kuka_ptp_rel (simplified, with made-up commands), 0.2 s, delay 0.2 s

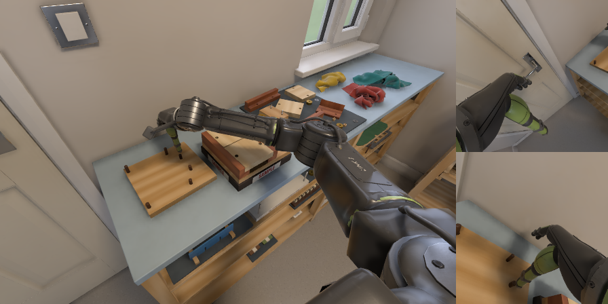R joints 72 31 -73 87 34 -58 52, 657 -106 83, 29 4 -96, 94 17 29, 96, tips 15 -13 122, 24 106 124, 7 106 125, -10 40 66, -21 39 59. L joints 109 65 -72 102 83 -93 36, 480 329 318, 0 0 -100, -100 0 0, 96, tips 15 12 123, 21 -106 124, 4 -106 125, -13 -107 122, -28 -104 102. Torso joints 339. Base. Camera 97 -36 513, 65 -33 -69, -45 -89 0

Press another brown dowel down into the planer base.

R: PTP_REL {A1 0.91, A2 -0.26, A3 0.38, A4 -0.09, A5 0.92, A6 -0.83, A7 -0.60}
